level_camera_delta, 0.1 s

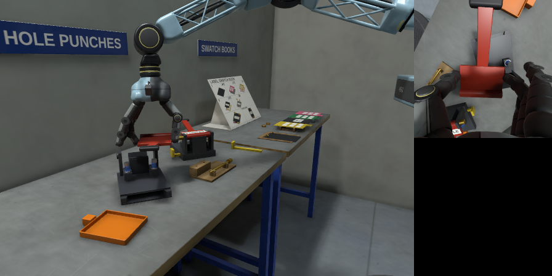R -160 221 822, 3 99 -11, -100 2 -7, 92, tips 0 -61 176, 30 95 176, 0 54 178, -30 103 173. Base. Camera 378, 0 26 96, 100 1 0

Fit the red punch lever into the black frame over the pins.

R463507501499476501485t500533496i500500500m500454490r500505496 B500500500
